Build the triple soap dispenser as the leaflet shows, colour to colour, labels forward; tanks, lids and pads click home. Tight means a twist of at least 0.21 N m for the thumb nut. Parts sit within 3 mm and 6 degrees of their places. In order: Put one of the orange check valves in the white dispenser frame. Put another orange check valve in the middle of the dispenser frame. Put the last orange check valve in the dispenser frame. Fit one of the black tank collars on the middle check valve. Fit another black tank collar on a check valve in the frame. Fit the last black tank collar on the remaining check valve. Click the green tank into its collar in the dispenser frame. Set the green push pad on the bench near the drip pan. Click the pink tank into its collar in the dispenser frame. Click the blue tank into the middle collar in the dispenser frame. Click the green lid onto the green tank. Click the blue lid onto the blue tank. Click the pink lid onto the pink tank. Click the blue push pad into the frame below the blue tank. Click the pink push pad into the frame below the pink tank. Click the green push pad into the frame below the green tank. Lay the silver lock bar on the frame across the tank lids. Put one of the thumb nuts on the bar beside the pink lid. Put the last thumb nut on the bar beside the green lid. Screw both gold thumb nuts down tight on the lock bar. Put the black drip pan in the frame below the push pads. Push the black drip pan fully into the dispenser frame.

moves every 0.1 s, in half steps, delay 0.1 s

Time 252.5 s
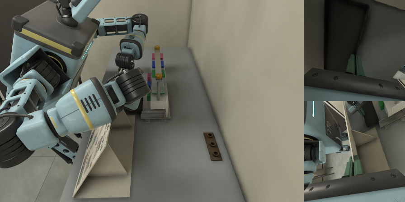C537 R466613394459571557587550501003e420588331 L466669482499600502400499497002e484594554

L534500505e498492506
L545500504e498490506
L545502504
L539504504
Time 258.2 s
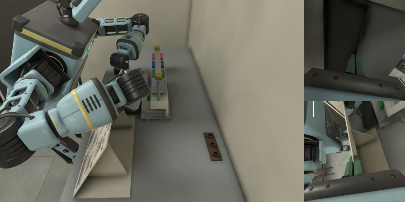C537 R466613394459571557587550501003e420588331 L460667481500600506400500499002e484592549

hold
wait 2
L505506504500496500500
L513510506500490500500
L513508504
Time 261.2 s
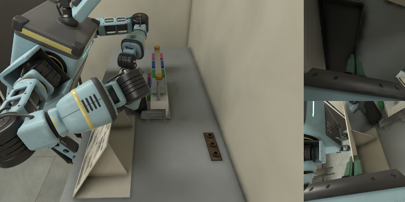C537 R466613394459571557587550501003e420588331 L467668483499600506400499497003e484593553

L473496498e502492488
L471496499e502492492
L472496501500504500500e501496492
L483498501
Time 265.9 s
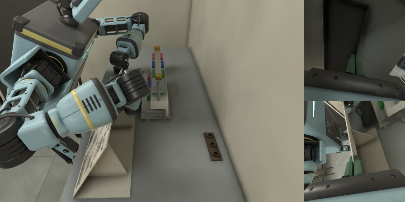C537 R466613394459571557587550501003e420588331 L460667485501600506400501501002e484592552

L508508482500492500500
L511506487500494500500
L511502493
L511500497
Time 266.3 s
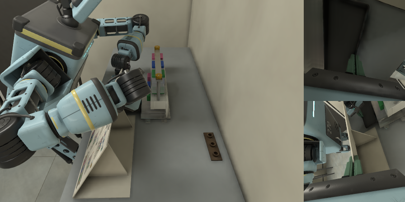C537 R466613394459571557587550501003e420588331 L462669482500600506400501495002e484593550

L511500497
L509500497
L510500495
L510500495
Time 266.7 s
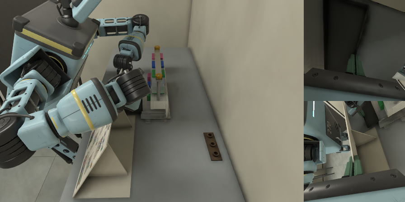C537 R466613394459571557587550501003e420588331 L465669481500600506400501495002e484593549

L508500501500504500500e499494502
L509500505500506500500e499492504
L511500506498508499500
L513500504498508499500
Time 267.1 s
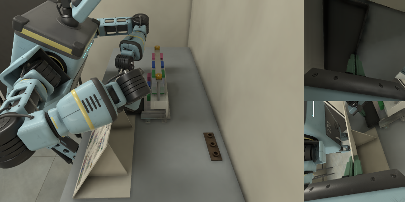C537 R466613394459571557587550501003e420588331 L467669481500600506400501498002e484593550

L526500504
L539500504
L537502502
L530504499
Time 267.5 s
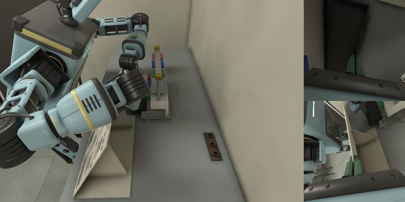C537 R466613394459571557587550501003e420588331 L472669482501600506400501501002e484592552

L517504499
hold
hold
L500504500499500502511
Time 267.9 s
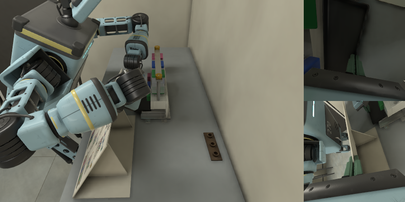C537 R466613394459571557587550501003e420588331 L476669482501600506400501501002e484593552

hold
hold
hold
hold
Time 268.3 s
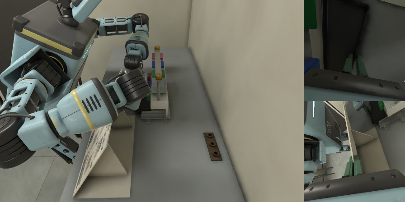C537 R466613394458571557587550501003e420588331 L477669482500600506400500501013e484593552

hold
L498500499498500499500
L501500498493500496500
L501498498490500491500
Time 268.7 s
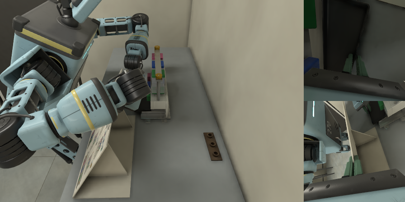C537 R466613394459571557587550501003e420588331 L476669482501600505400501501013e484593553

L504496499492500479500
L509494499497500465500
L513492498498500460500e502474473
L517492499501500458500e504480470
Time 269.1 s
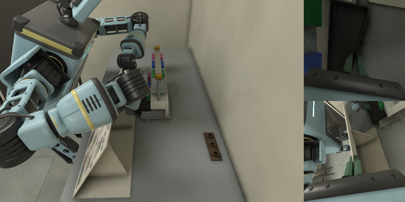C537 R466613394459571557587550501003e420588331 L478669481521598500402521501013e484592554

L519492500502500456500e505490466
L520494498500500456500e505496464
L521494499500500456500e503502457
L521494499499500458500e502506454
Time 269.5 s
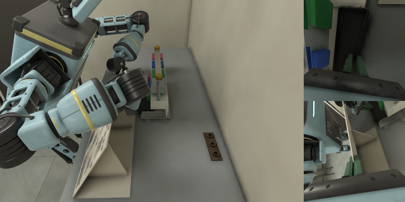C537 R466613394459571557587550501003e420588331 L482667481551586500414551500013e485589546

L521498499500500462500
L523498499500500466500
L530496499500500479500
L534498500
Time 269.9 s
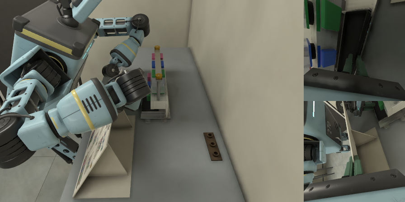C537 R466613394459571557587550501003e420588331 L487666481572569499431572500013e485590538

L533500502
L527500502
L521500500
L515500499
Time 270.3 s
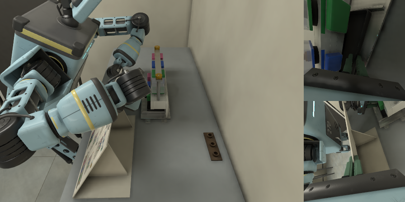C537 R466613394459571557587550501003e420588331 L494666481573568499432573500013e485589540

hold
hold
hold
R500488513 L494492500e499492496
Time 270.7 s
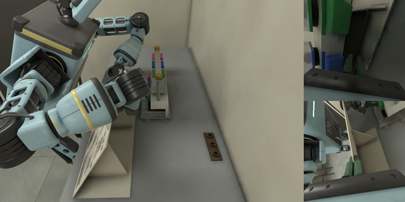C537 R466613394459571557587550501003e420588331 L495666481573568499432573500013e485589540

R500476527 L481482500e499488491
R500480552 L466470502e499482491
R498496571 L459458503e497474491
R498512558 L458440507504500501500e496464499
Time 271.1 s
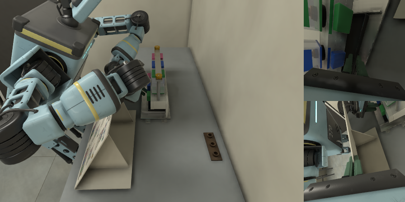C537 R466610402459571557587549501003e423586331 L490661481573568499432573500013e485587539

R500520534 L462426515508500507500e492452510
R500514513 L478416529511498510500e484434535
Re500498500 L497410541515498511500
L514410547513500511500
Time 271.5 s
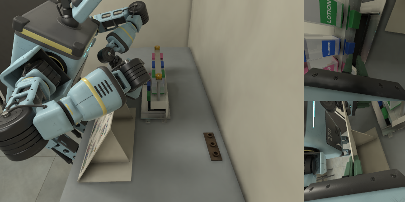C537 R466613409458571557587550501003e426584333 L483644486570572504428569505013e483576542

R500500500500500500500 L527410547510500509500
L533414547503500503500
L536412543497500497500
L540412538490500491500
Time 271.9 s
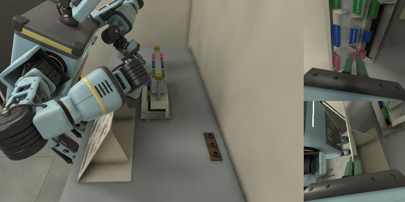C537 R466613409458571557587550501003e426584333 L489625496566574508425566509013e475562560

L546412532487500487500
L552416521487500489500
L554422509489500490500e470486534
L544442500
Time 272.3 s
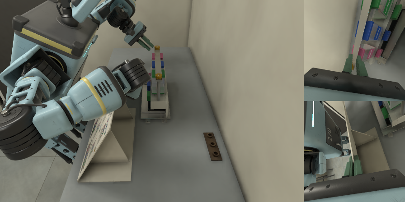C537 R466613409458571557587550501003e426584333 L500606502572569501431572502013e466559577

L531464495497500497500
L516484495
L505494497
hold
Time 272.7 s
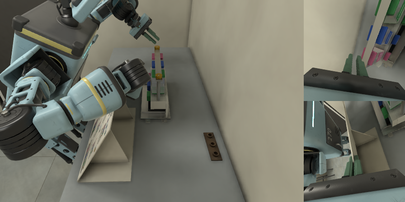C537 R466613409458571557587550501003e426584333 L506599501573568499432573501013e463557579

hold
hold
hold
R500500500500500500530 L500502500500500500540
L500500500500500500540
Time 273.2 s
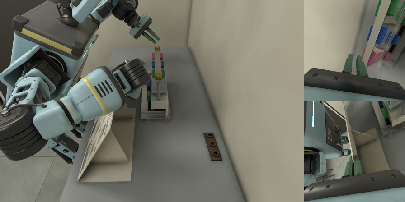C537 R466613409458571557587550501003e426584333 L506599501574568499432574501014e463557578

L500500500500500500540
L500500500500500500534
hold
hold
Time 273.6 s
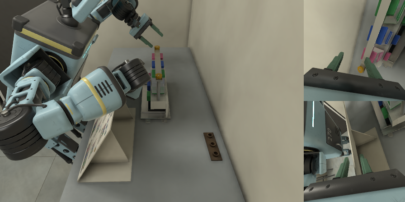C537 R466613409458571557587550501033e426584333 L506599501574568499432574501070e464557578

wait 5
R502498501
R506490502
R513476500
R521464500
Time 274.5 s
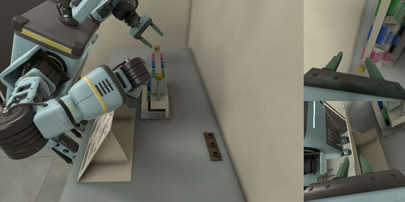C537 R467611409458571557587550501033e427583333 L506599501573568499432573501070e464557578

R525456500
R534448500500500500537e526468517
R542440501
R554442501
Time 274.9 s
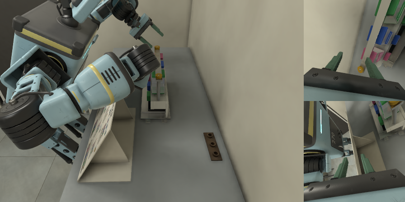C537 R473601409459571557587550501047e432578336 L506599501573568499432573501070e464557578

R567456501
R565470502
R547482503
R525490500
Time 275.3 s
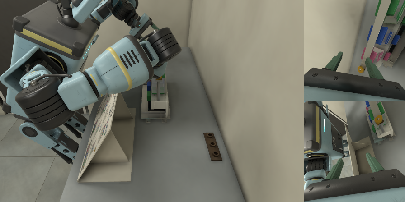C537 R487592409458571557587550501070e442571343 L506599501573568499432573501070e464557578

R509496499
hold
R500500500
hold
